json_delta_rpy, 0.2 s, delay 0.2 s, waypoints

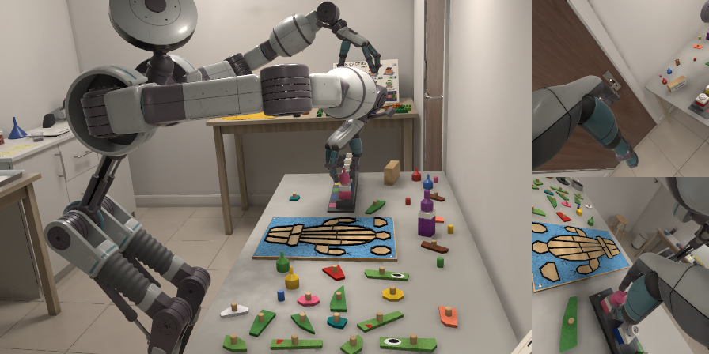R 671 60 102, -1 0 -100, -79 -61 0, 20, tips 21 30 153, 23 87 155, 9 54 93. L 699 636 355, 0 0 -100, -96 30 0, 119, tips 22 14 152, 30 -130 154, 6 -130 154. Base. Camera 766 -1417 557, -21 93 -29, 98 20 -8

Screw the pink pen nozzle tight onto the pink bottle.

{"right": {"position": {"x": -0.2, "y": -1.1, "z": 0.2}, "rotation": {"roll": -0.1, "pitch": -0.2, "yaw": -1.2}, "grip": 0.07, "thumb": {"thumb_x": 0.0, "thumb_y": 9.7, "thumb_z": 0.0}, "index": {"index_x": 0.1, "index_y": -6.3, "index_z": 0.1}, "middle": {"middle_x": 0.0, "middle_y": 0.1, "middle_z": 0.2}}, "left": {"position": {"x": -0.4, "y": -0.9, "z": 0.0}, "rotation": {"roll": -0.2, "pitch": 0.1, "yaw": 0.0}}, "base": {"forward": 0.3, "left": 0.3, "turn_left": 0.0}}
